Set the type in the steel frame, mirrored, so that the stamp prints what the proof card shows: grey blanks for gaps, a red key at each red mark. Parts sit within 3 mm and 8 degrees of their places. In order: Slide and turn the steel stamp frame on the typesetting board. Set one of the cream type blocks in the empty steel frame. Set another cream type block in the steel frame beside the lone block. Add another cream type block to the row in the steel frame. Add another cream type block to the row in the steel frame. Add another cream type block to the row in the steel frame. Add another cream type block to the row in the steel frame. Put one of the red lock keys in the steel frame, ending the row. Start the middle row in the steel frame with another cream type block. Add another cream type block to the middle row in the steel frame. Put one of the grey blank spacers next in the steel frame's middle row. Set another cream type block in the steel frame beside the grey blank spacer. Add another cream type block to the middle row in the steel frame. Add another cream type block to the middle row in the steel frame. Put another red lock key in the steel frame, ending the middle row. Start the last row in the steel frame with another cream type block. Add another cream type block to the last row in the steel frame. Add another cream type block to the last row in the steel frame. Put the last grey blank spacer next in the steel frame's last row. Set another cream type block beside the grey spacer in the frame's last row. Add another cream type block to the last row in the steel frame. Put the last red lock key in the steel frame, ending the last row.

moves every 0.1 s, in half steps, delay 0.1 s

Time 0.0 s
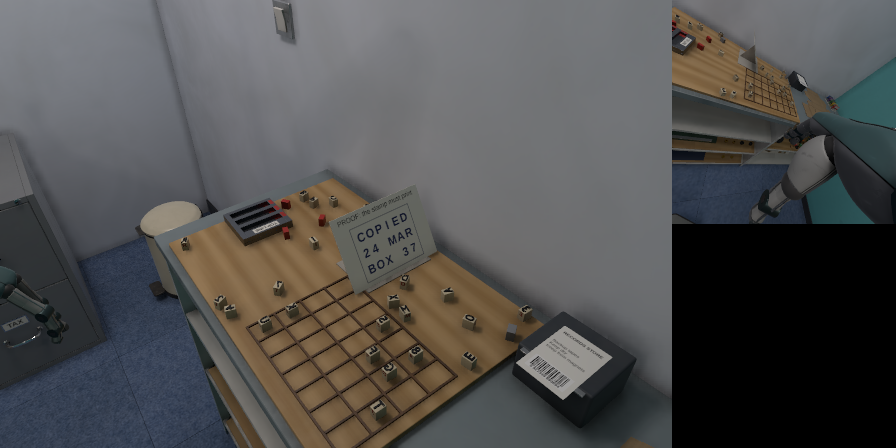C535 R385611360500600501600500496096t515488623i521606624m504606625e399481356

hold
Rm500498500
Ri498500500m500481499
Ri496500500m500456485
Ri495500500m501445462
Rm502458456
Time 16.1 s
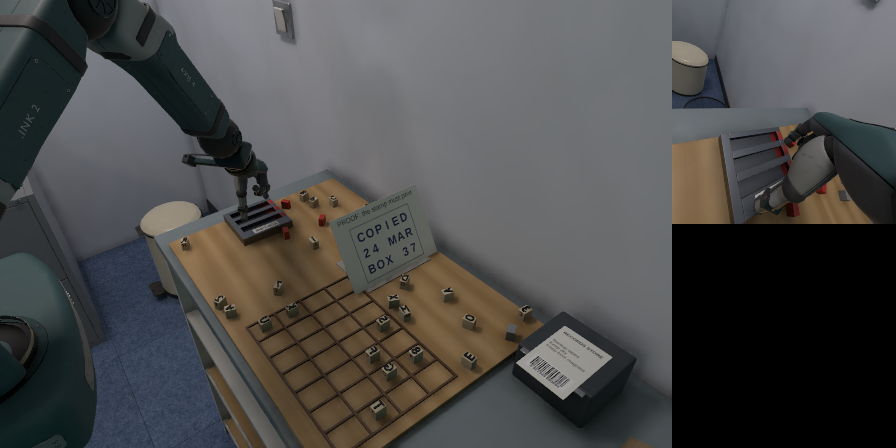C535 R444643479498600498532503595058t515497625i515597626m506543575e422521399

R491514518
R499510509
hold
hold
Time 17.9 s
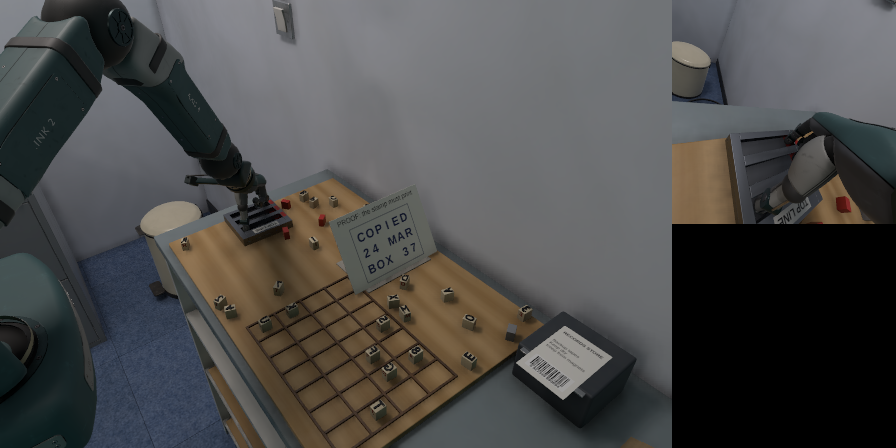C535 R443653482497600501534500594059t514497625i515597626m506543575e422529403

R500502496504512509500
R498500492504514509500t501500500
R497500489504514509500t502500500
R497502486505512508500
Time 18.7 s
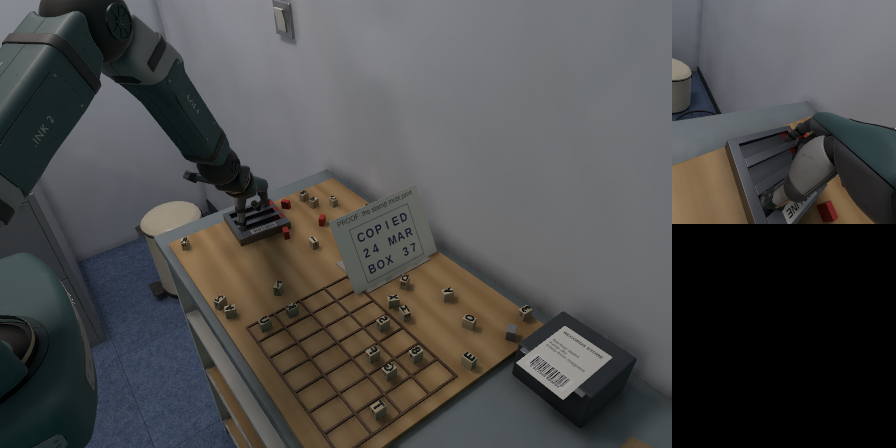C535 R441652479485599508551500586052t509505625i517601625m506543575e422527402

R496504481506514509500t511487499i498493501
R497506479505514510500t513485498i497493501
R498506480505516510500t515482498i496491502
R500506481506516509500t517481497i496490501
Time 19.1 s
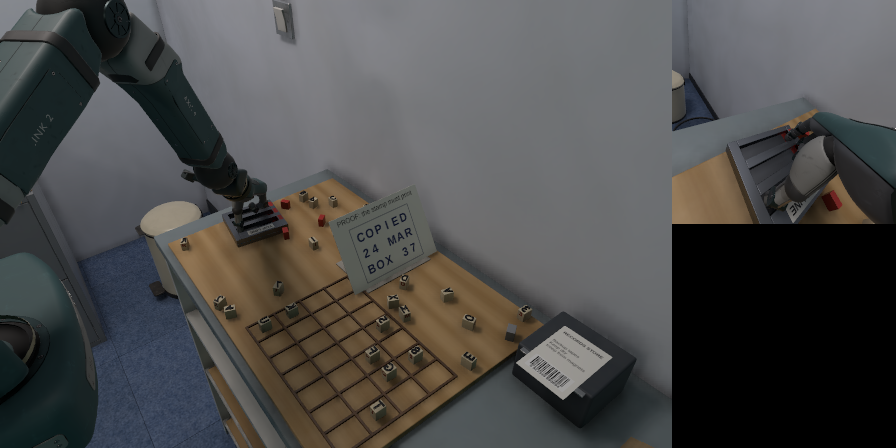C535 R440652478481597513557500582052t507506625i517601625m506543575e422526402

R504508482508516510500t520479497
R506508483508516510500t521479496i495490501
R507508481505518510500t523479496
R510508480507518511500t525480495
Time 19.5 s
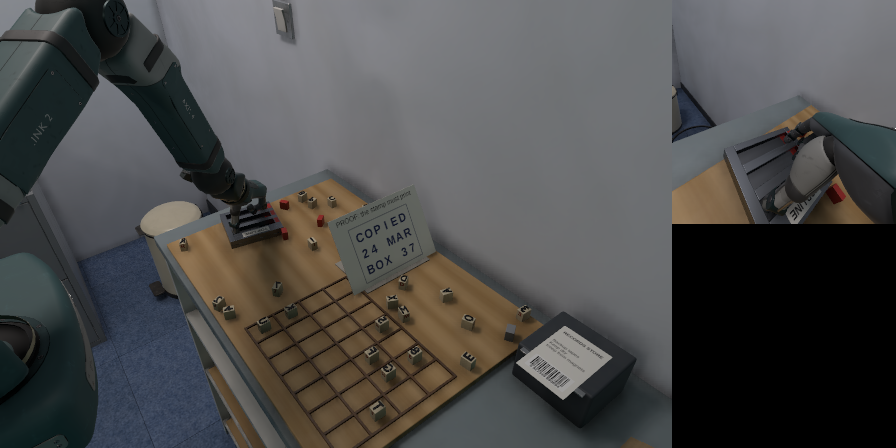C535 R439652478477595519563500578054t508501624i517596626m506543575e422526402

R512508481508518510500t525480495
R514508481508518510500t525482494i495495500
R516508482507518511500i494497500
R516506482507518511500i494498500
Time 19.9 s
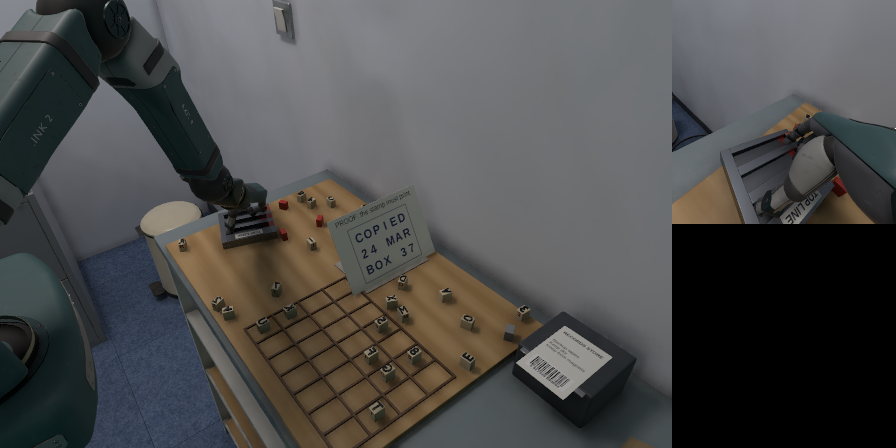C535 R439653477474593527569498572058t514495624i517592626m506543575e422527402

R518506483507518511500i494500500
R518506483506520513500i493501499
R518506483506520513500t517488495i493503498
R518506483506518513500t503500500i496503499m500500499
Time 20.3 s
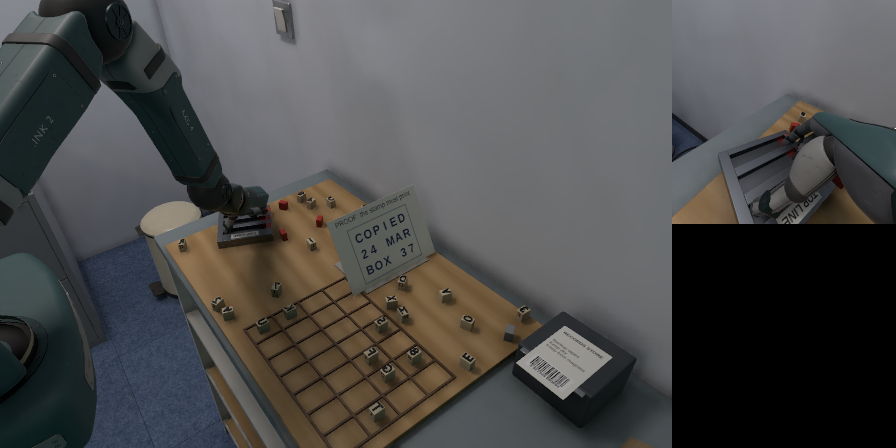C535 R439653477472589536575497566059t517493624i517590627m506543575e423528402

R516506482506518513500t500509502i498499500m500500497
R518506483506518513500t499512502i498496500
R518506486507516511500t500508502i497497500m500500497
R517506487508514510500m500500497
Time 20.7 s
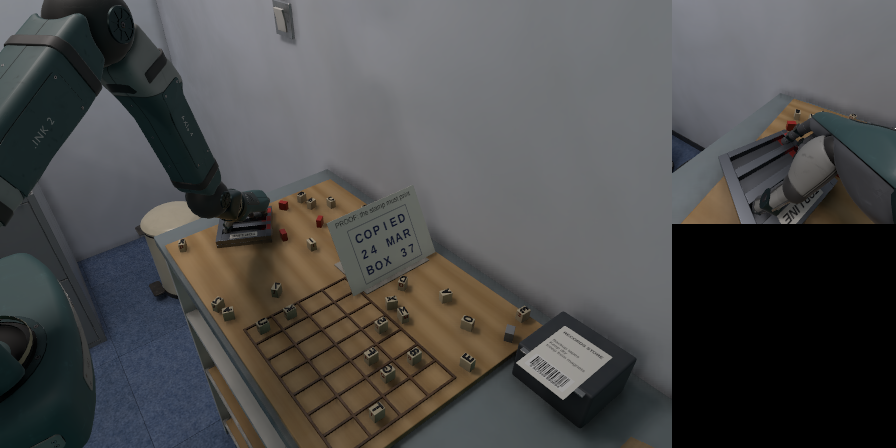C535 R439653476469585543580499559056t515497625i519592627m506544572e423528403

Rt500506501i496498500m500500497
R513506491t501506501m500500497
R509506496494498499500m500500497
R507506500490492494500
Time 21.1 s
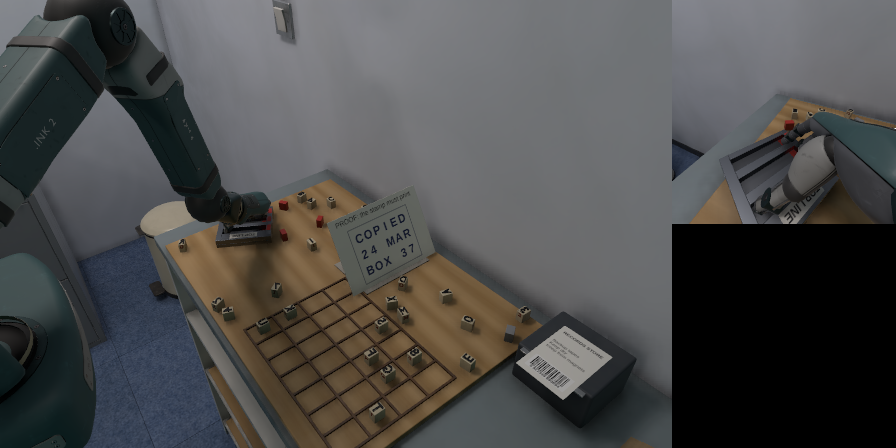C535 R439653476469585543581499559056t514497625i519593627m506544567e423529403

R505504503486490492500
R501504506486488492500t500507501
R497504508488488493500t500508501i499495500m500501499
R497498508490490494500t499509501i500495501m500501498
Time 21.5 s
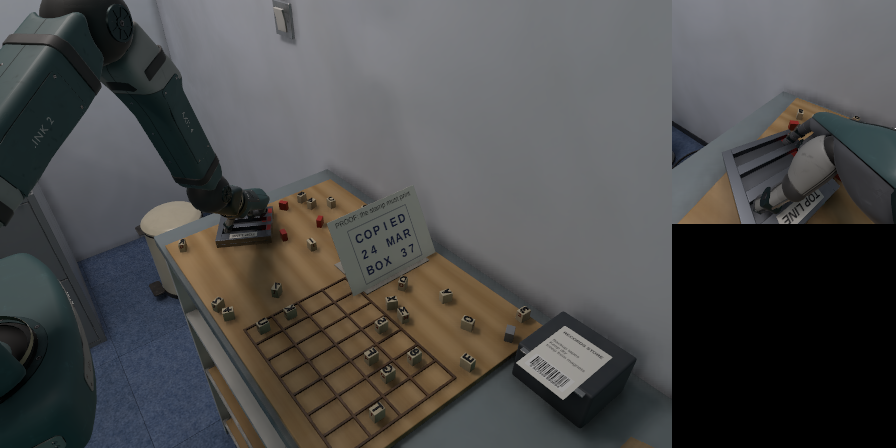C535 R438653477470589534576500565055t515498625i516592626m506544567e423527402

R500484504t501509501i500494501
R501470503498498499500m500500498
R503472502t503496499i499508498m500498508
R503488499i499510498
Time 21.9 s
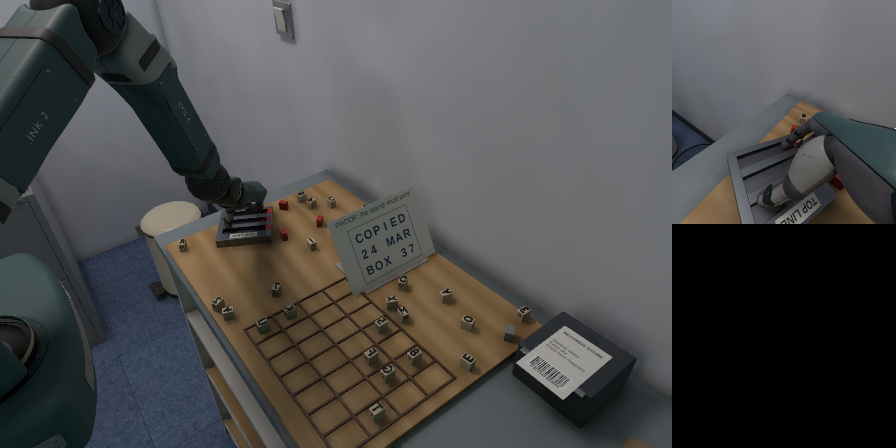C535 R438648477471590531574501567047t515504626i516588627m506544566e422524401

hold
Rm500501503
R500498500t500499500m500501502
R500490500
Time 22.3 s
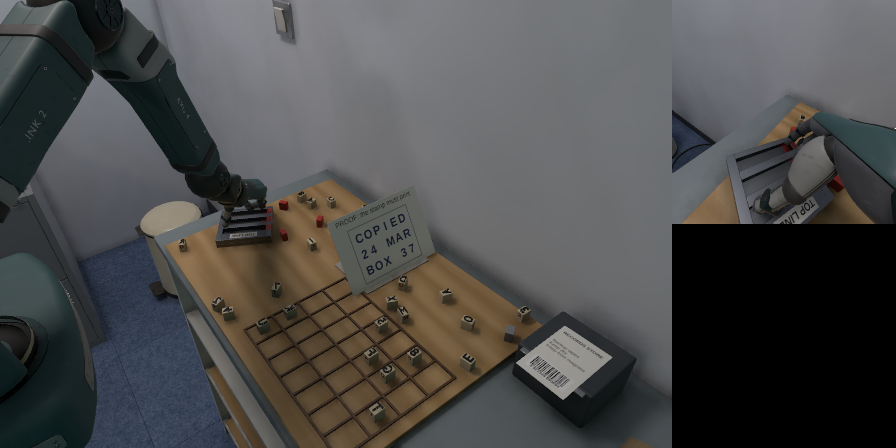C535 R438648477471590531574501567058t515497624i515597625m506543574e422524400

R500484500
R501488498
R501494498
hold
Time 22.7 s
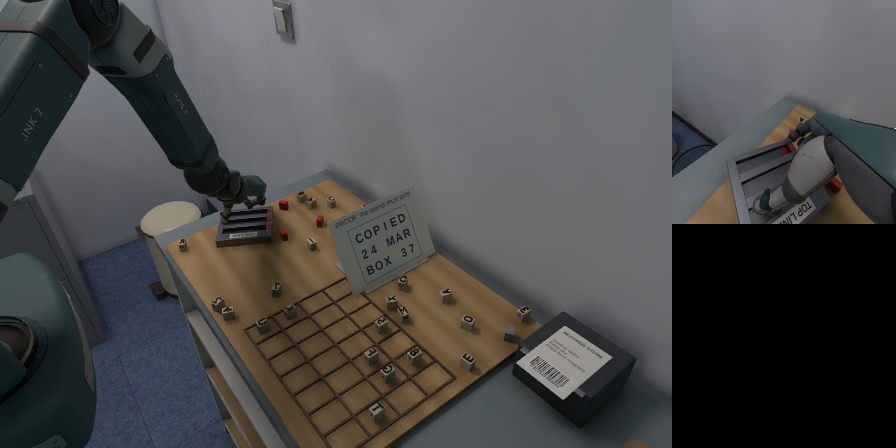C535 R438646477471590531574501567059t515497624i515597625m506543574e422522399

hold
R500498500
hold
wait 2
R514492508498500499500t500512500i500489500
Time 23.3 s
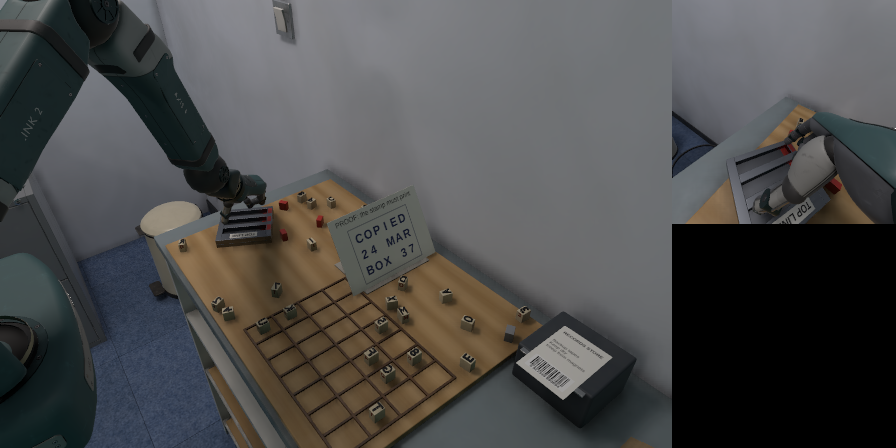C535 R438646477471590531574501567059t515497624i515597625m506543574e421522399

R532484517497502498500
R562482529495502497500t500511500i500489500
R587484538492502495500t500511500i500489500
R607490544488502493500t500511500i500489500
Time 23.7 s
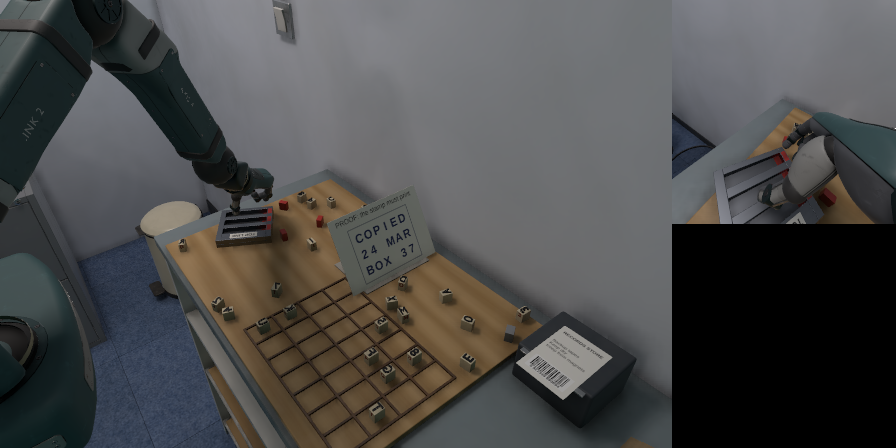C535 R450643483473592528575502566038t515510625i515583626m506543574e426523399

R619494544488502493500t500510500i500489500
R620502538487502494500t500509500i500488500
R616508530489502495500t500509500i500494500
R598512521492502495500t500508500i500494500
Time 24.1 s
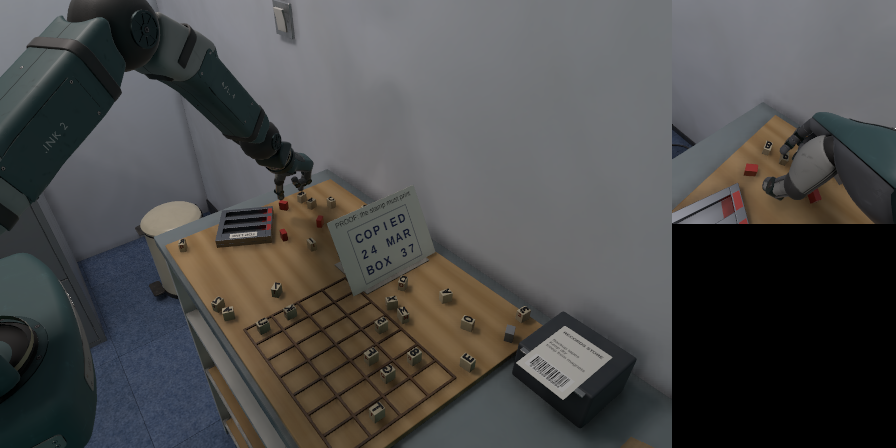C535 R473643491477596519576505565020t515522625i515569626m506543574e435534400

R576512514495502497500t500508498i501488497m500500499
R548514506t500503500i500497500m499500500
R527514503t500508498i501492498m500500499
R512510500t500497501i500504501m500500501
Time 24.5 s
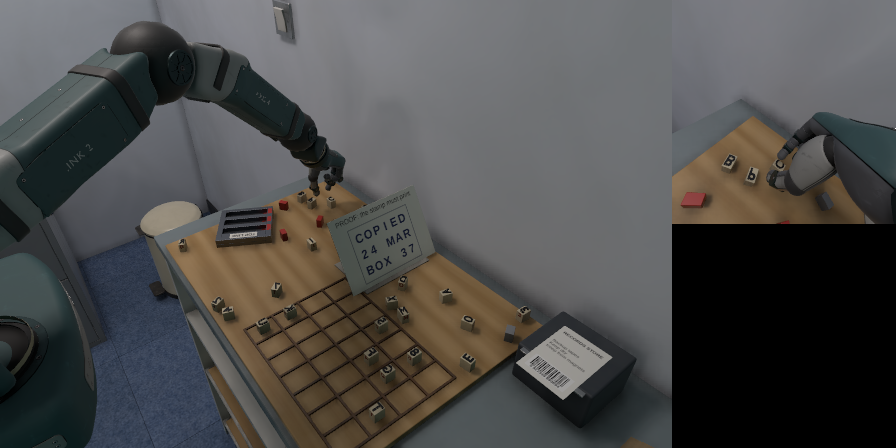C535 R485646493479596517577506564009t515529624i516563625m506543574e440542401

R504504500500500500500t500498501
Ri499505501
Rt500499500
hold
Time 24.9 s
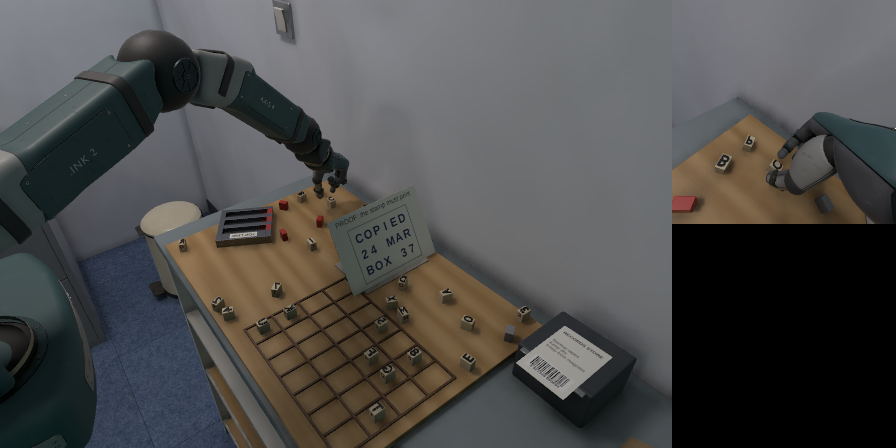C535 R485646493479596516577506564012t515527625i515565625m506543575e440543401

Rm500500499
hold
hold
R506506501505508503500
R510512504510516506500
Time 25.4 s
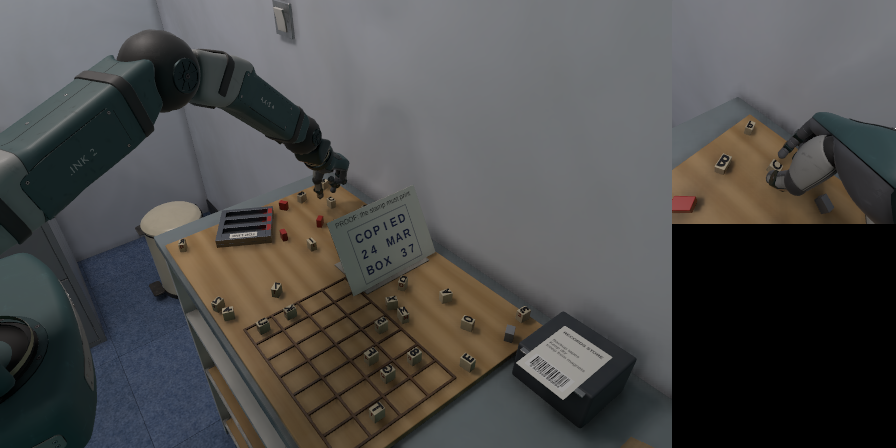C535 R485647493479596518578505562012t515527624i515566625m506544574e440543401

R510520504512516507500
R508524503510514506500
R504528500
R503524499
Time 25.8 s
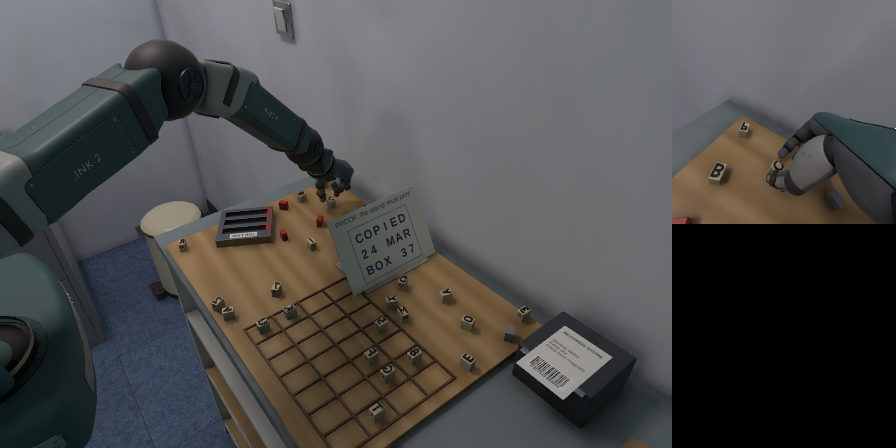C535 R487652494477594526584505555012t515527624i515566625m506544574e441547402

R500514500
hold
R500500500
hold
Rt500505500i500495500
hold
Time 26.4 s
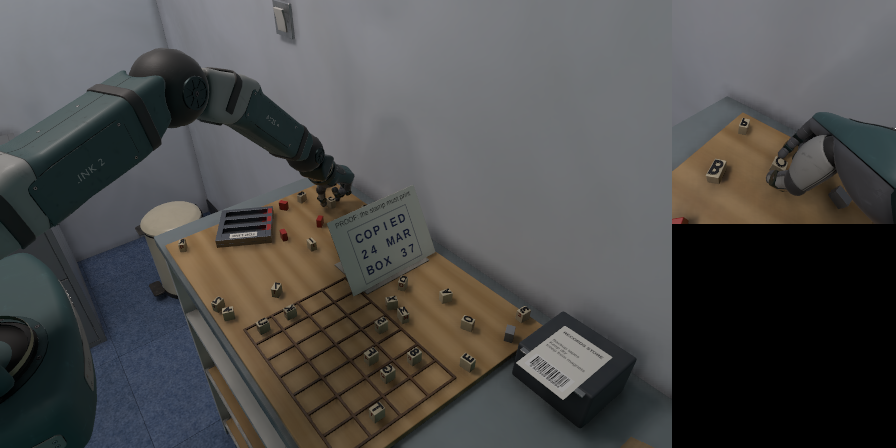C535 R487653494477594526584505555012t515527624i515566625m506544574e442549402

Ri500495500
Rt500504500i501495500
Rt500504500i501495500
Rt500504500i501495500
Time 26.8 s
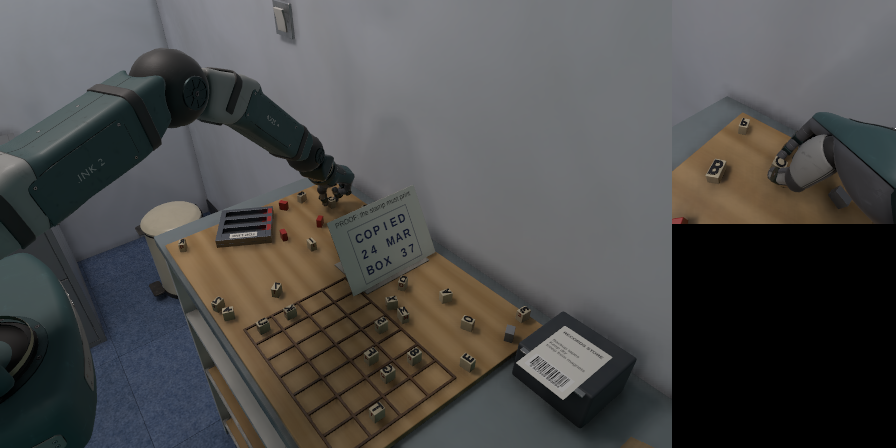C535 R487653494477594526584505555004t515533624i516560626m506543574e442549402

Rt500501499i500498499
Rm500500499
Rt500501499m500500498
hold
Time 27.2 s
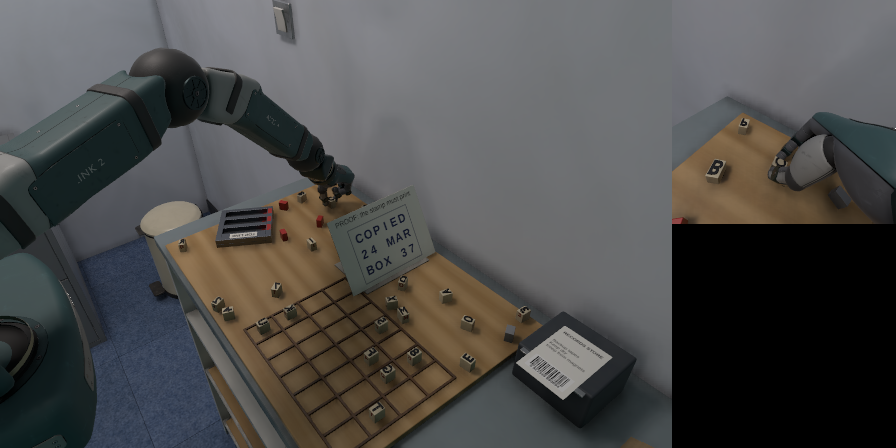C535 R487653494477594526584505555004t515532624i516559625m506544574e442549402

hold
R501500498508510505500
R499502497517522511500
R499504494533534516500
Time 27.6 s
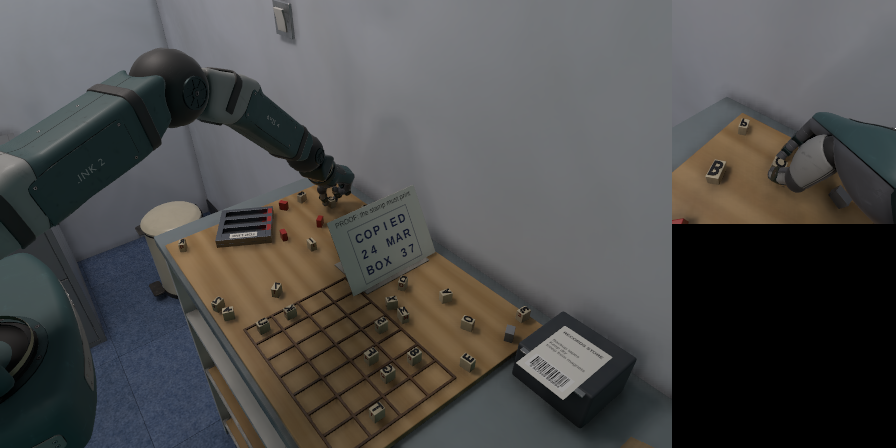C535 R487653494476592531586505551004t515532624i516559625m506544572e442548402

R498506492545542519500
R498508492551540520500
R498508492550534517500
R499506494540522511500
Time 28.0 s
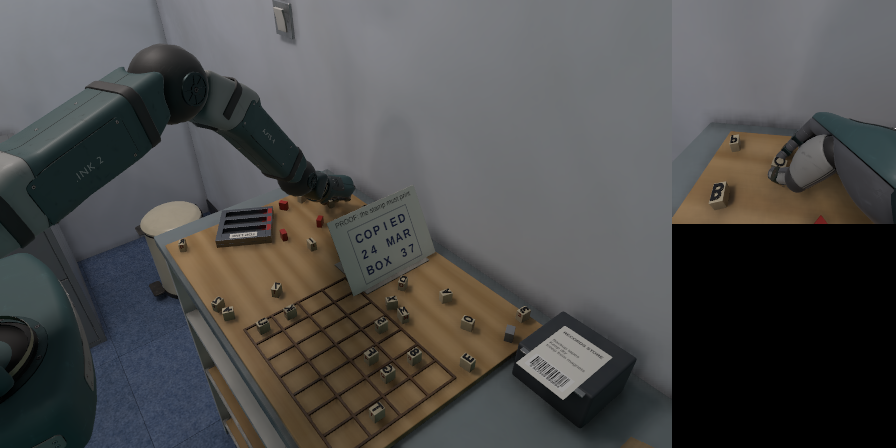C535 R487654494478574564596505527004t515532624i516559625m506544572e442549402

R499506497529514506500
R500502500517506503500
R498502499506502501500
hold
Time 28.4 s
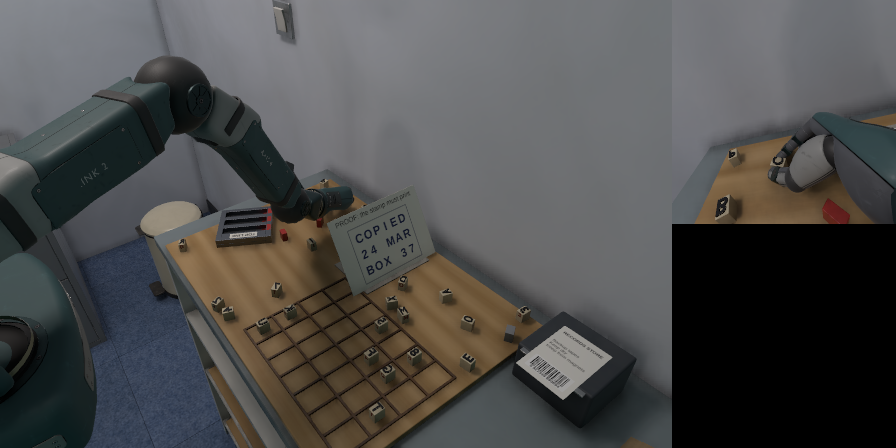C535 R487654494482560578598505519004t515532624i516559625m506544572e442552402

hold
Ri500499500
Rt500501500i500499500
Rt500499500i500501500
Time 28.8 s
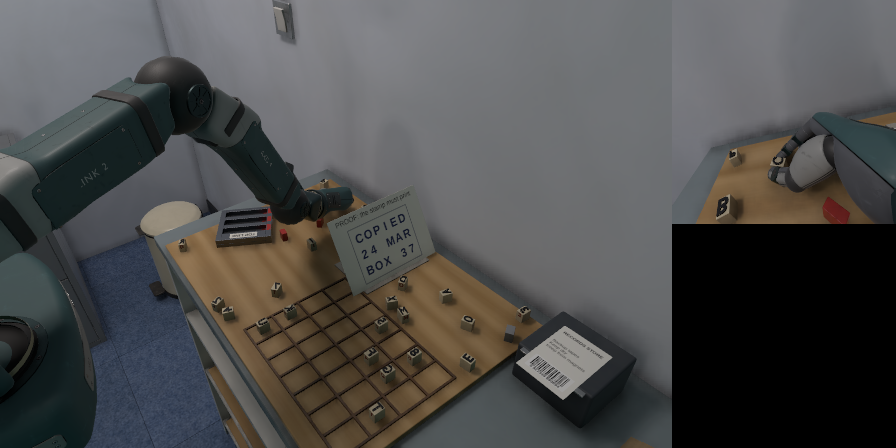C535 R487654494482560578598505519004t515532624i516559625m506544572e442552402

Rt500497500i500503500
Rt500496500i500504500
Ri499505500
Rt500499500m500500501
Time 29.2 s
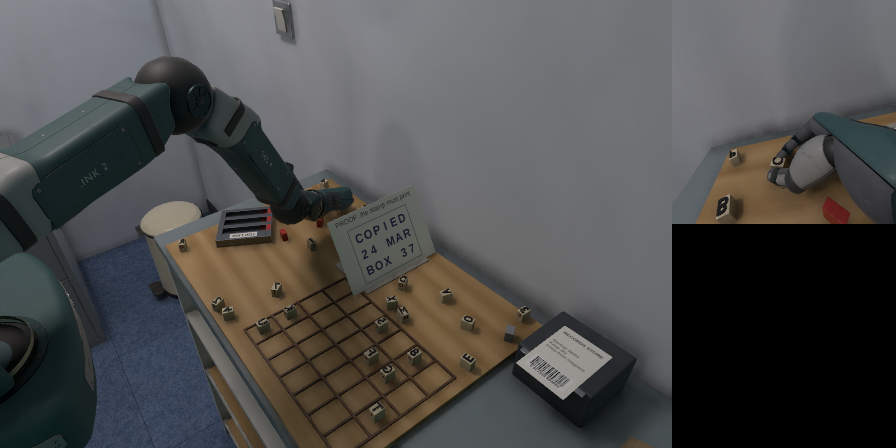C535 R487654494482560578598505519009t515529624i516562625m506544572e442552402

hold
Ri500501500m500500502
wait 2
R500482500498498499500t500496500i500504500
R502468501494494491500
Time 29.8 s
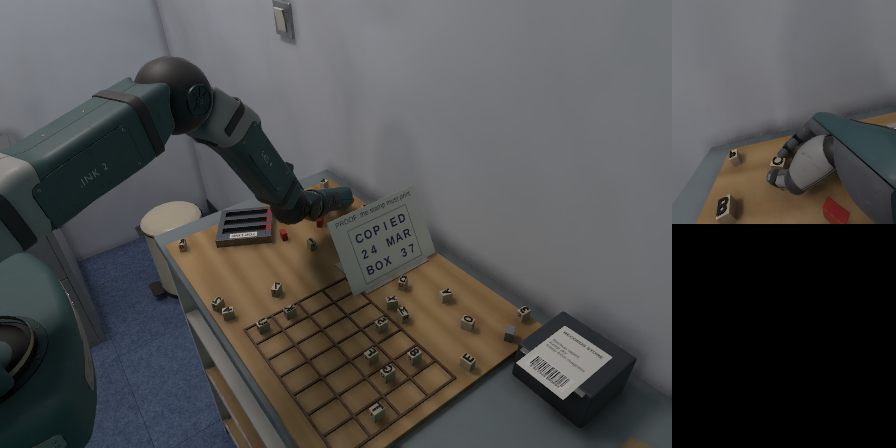C535 R487653494481560577598505520011t515528624i515565625m506544574e442550402

R501464503479480473500
R499472506465464454500
R496476510453450440500
R494480510447442434500
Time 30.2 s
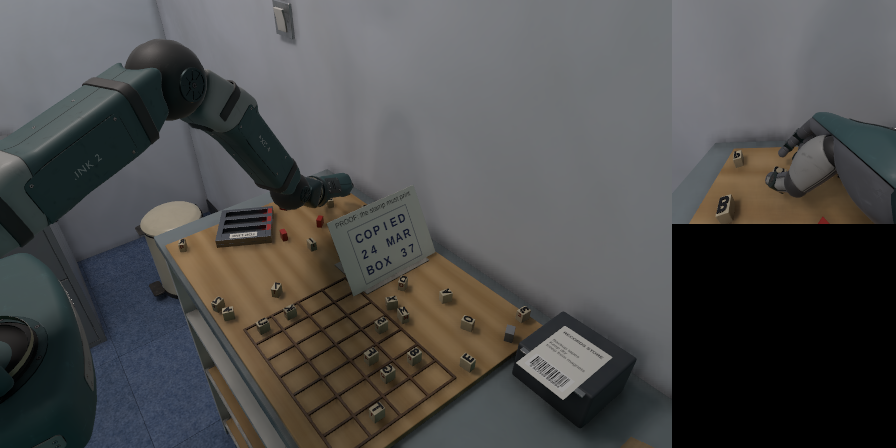C535 R487648494485577562592488537016t515525624i515568625m506544574e441544401

R491484511446436431500
R490490508446432431500
R490490508448430432500
R489490507450428433500
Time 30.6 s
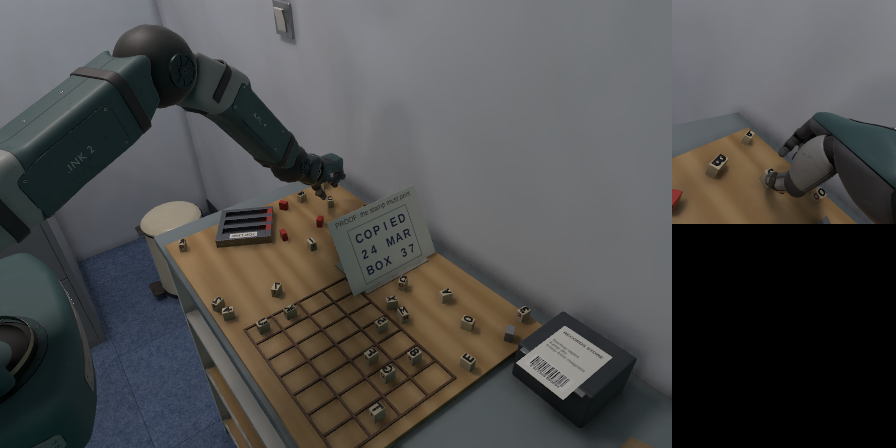C535 R486646495508596526553474581016t515525624i515568625m506544574e438541401

R486494503453428435500
R488500500457432440500
R489506498464440449500
R493510500471452460500
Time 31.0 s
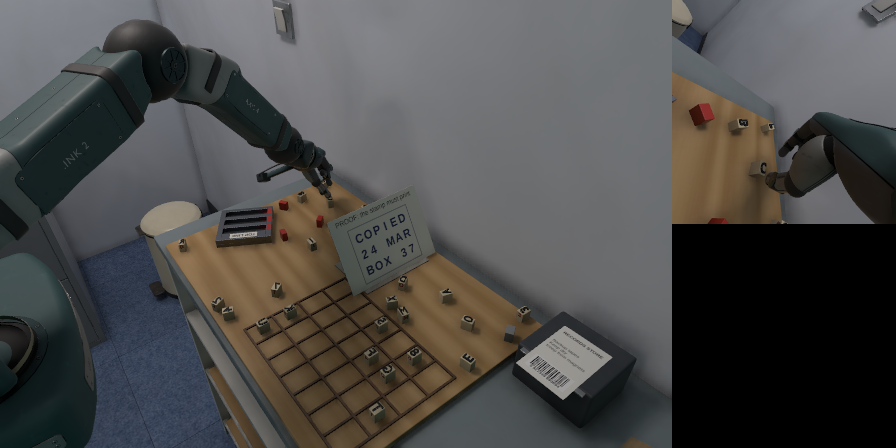C535 R485645495544590508498492600016t515525624i515568625m506544574e436540403

R496510500479466473500
R498508499487478483500
R498504499494488491500
R498502499498496496500
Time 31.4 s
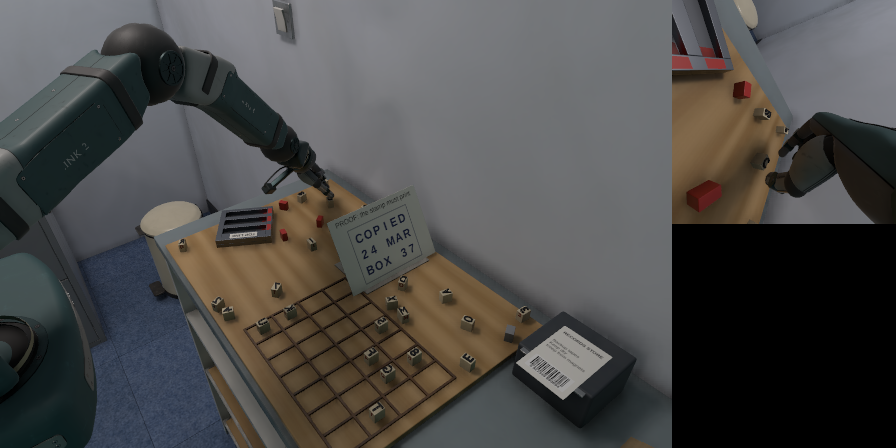C535 R485647494558581507476508597016t515525624i515568625m506544574e435542404

hold
R500500500500500500500
hold
hold
R502512501
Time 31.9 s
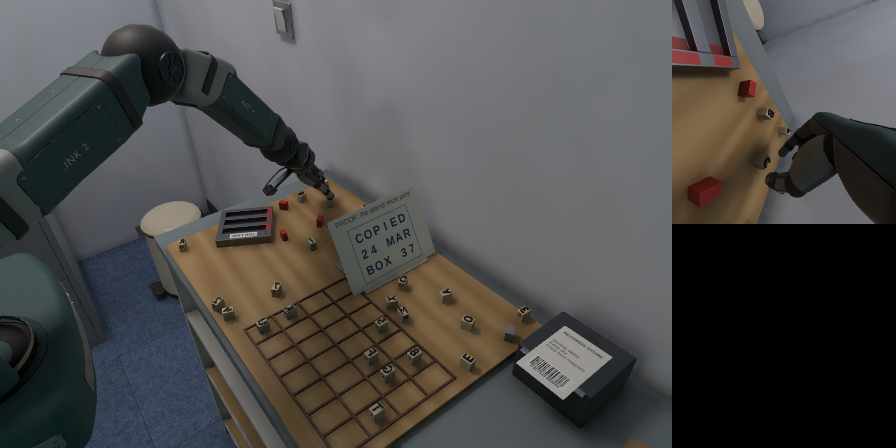C535 R485647494558581508475509596016t515525624i515568625m506544574e435542404

R502524501
R502528501
R500522500
R498514499
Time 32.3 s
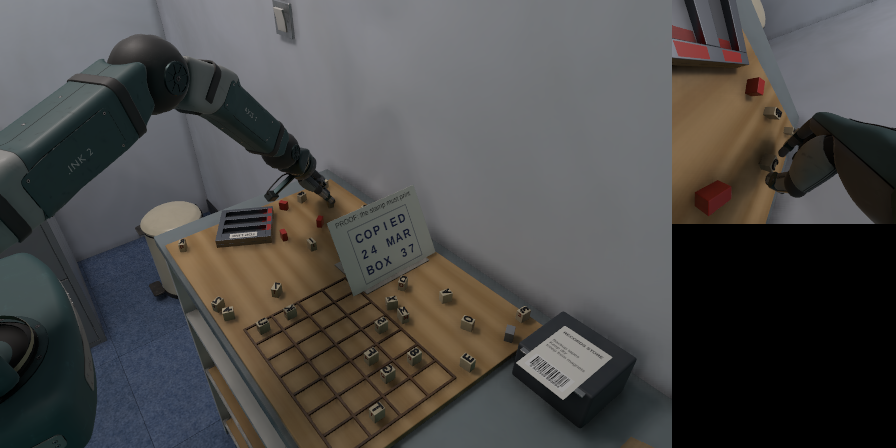C535 R485652495558581507475509596016t515525624i515568625m506544574e435546405

hold
R500500500
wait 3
Rt500505500i500495500
hold
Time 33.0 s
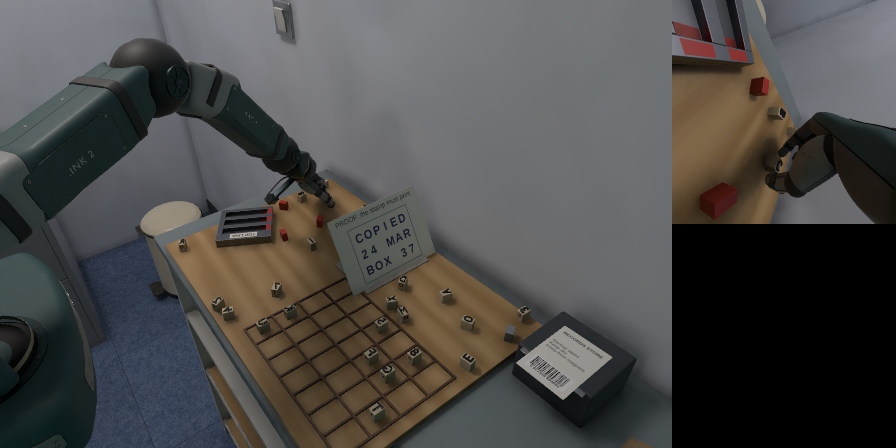C535 R485652495558581508475509596016t515525624i515568625m506544574e435546405

Ri500495500
Rt500504500i500495500
Ri500495500
Rt500499500i500498500
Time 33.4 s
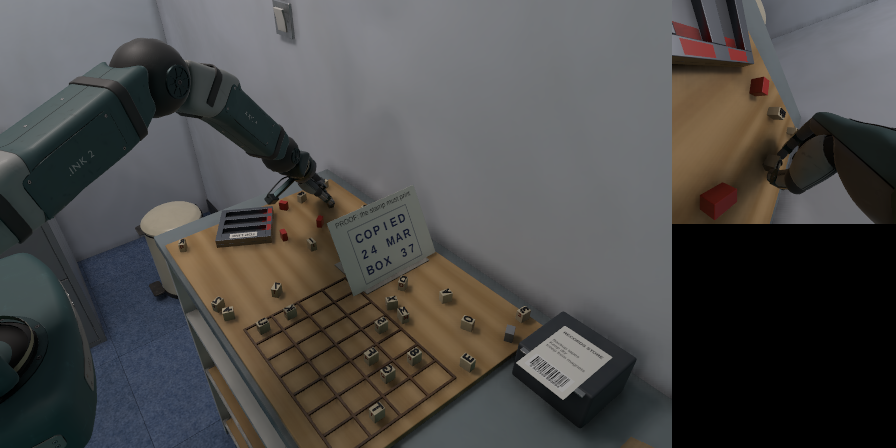C535 R485652495558581508475509596008t515530624i515563626m506544574e435546405

Rt500500499i500498499m500500499
Rm500500498
Rt500504499i500497499
Rm500500498
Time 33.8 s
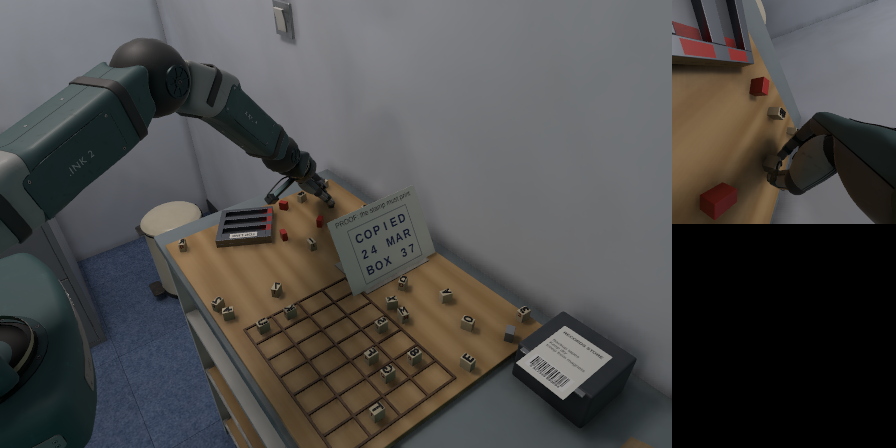C535 R485652495558581508475509596009t515529624i515561625m506544573e435546405

Rt500504500
hold
hold
R502500501498510511500
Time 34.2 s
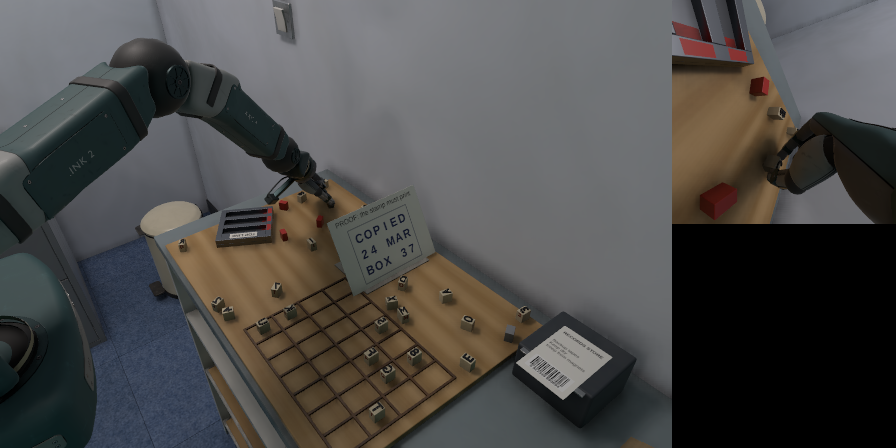C535 R485652495558581508475509596008t515530624i515562626m506544572e435546405

R501498503495520523500
R501498503494534536500
R501498503496548545500
R501498503499556547500
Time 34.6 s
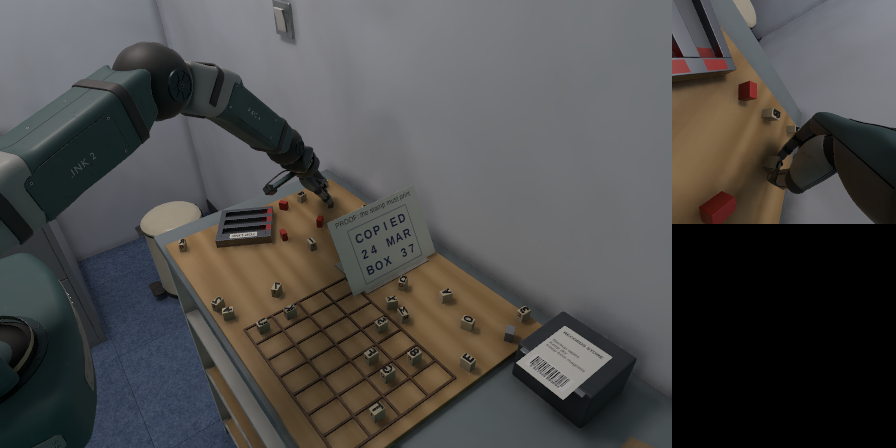C535 R484652495542591496491509599008t514530624i515562626m506544572e437549405

R500498504504558543500
R501500503505550534500
R501500503506538525500
R500498500505526515500
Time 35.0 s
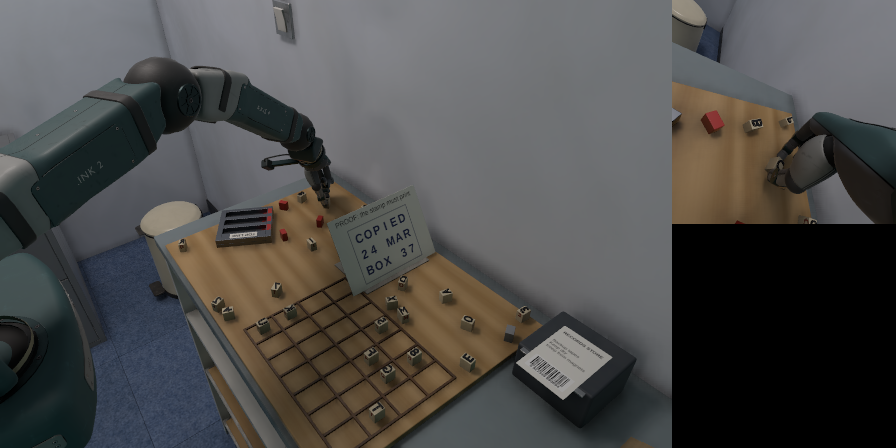C535 R483652495512599488526509596008t514530624i515562626m506544572e438553405

R498494499504516509500
R494476499
R483456497499498502500
R450448485496490500500
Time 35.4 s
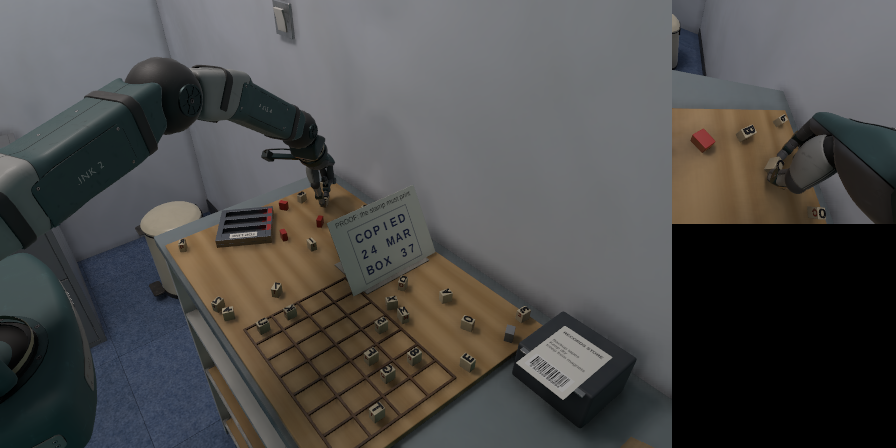C535 R482649495505599489535509593008t514530624i515562626m506544572e437549404

R412456471494482499500
R388470460492476497500
R376482453492474497500
R376492446492472497500
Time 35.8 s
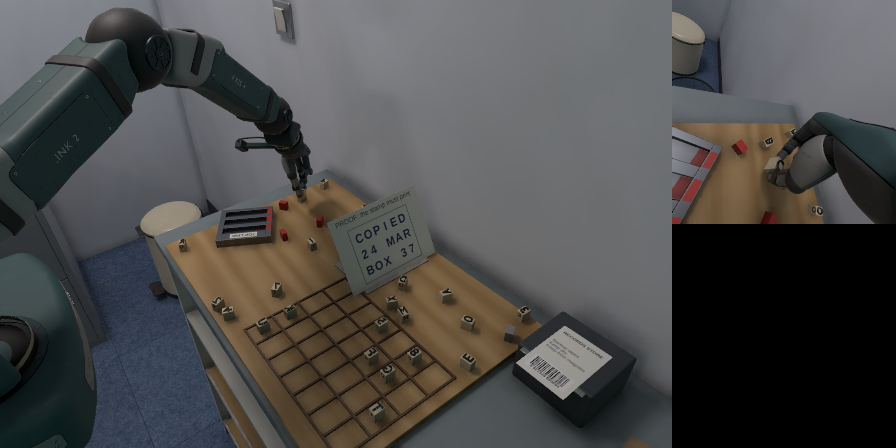C535 R464641489508599486523512597008t514530624i515562626m506544572e428530402

R377498440490472496500
R386504441492474497500
R397508442492476497500
R418508451494480499500
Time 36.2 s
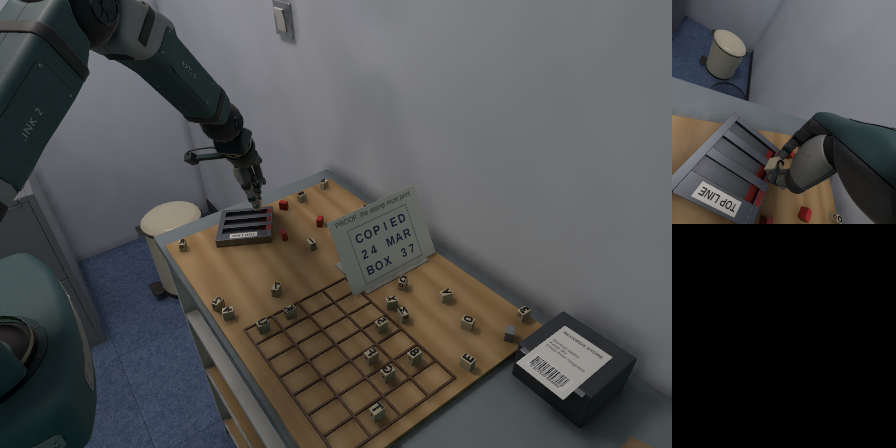C535 R441641476514598483504516599008t514530624i515562626m506544572e418519399

R438506459496486500500
R461508476497492501500
R480510487
hold
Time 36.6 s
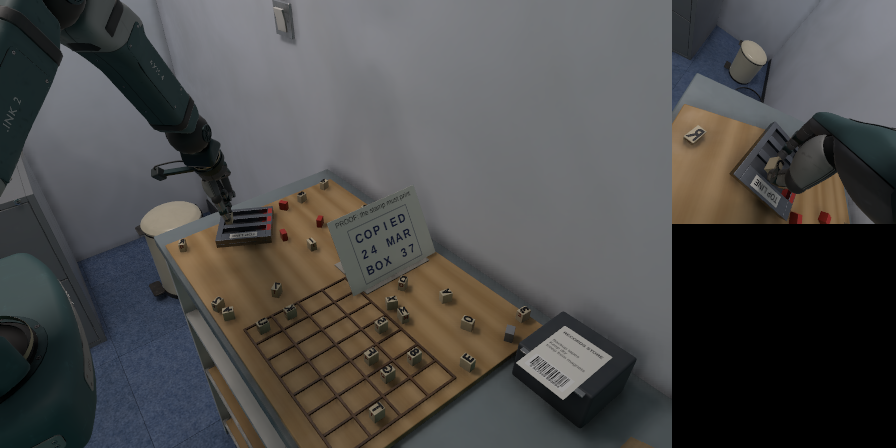C535 R429643469516597482495519598008t514530624i515562626m506544572e414516397

R497504501
hold
hold
R502500501
